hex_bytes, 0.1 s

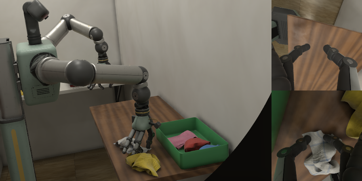R -24 667 1451, -3 100 -3, -66 -4 -75, 27, tips 0 -22 145, 23 100 132, 0 22 146, -23 102 129. L -228 564 2126, 0 100 0, 92 0 39, 29, tips 0 24 145, 23 -101 131, 0 -23 147, -23 -102 130. Base. Camera 686, -3 27 96, 100 9 0

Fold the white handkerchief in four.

800800800800800800DAE80080E8018008008008007ED800800800800800800800800800800C3B800800800800800800800800800800800800800800800
